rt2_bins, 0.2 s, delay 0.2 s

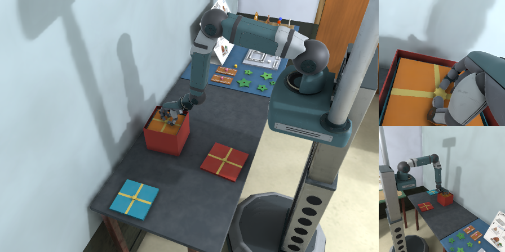R 619 41 130, 21 30 -93, 92 -37 9, 7, tips 17 29 106, 19 58 108, 6 43 67. Base. Camera 55 996 1213, 30 -64 -71, -92 -38 -4

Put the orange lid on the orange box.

0 127 127 122 127 134 128 242 128 128 128 128 128 128 128 128 128 128 128 128
